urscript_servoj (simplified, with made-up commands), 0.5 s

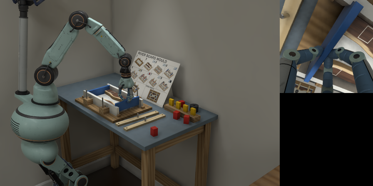R joints 42 21 111 6 41 -135, 328 -310 85, 0 -3 -100, 2 100 -3, 6, tips 0 -15 145, 5 7 142, -5 7 142. Torso joints 270. Base. Camera -924 -1851 931, 61 70 -37, 75 -66 0
servoj([0.7275, 0.3746, 1.9286, 0.1131, 0.7151, -2.3532])
rq_move(244)
set_thumb([0.000, -0.015, 0.145])
set_index([0.005, 0.007, 0.142])
set_middle([-0.005, 0.007, 0.142])
set_torso([0.270])
set_base([0.000, 0.000, 0.0000])

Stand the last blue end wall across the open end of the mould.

servoj([0.7248, 0.3983, 1.9372, 0.1168, 0.6823, -2.3558])
rq_move(227)
set_thumb([0.000, 0.010, 0.129])
set_index([-0.017, -0.010, 0.121])
set_middle([0.016, -0.009, 0.122])
set_base([0.000, 0.000, -0.0001])
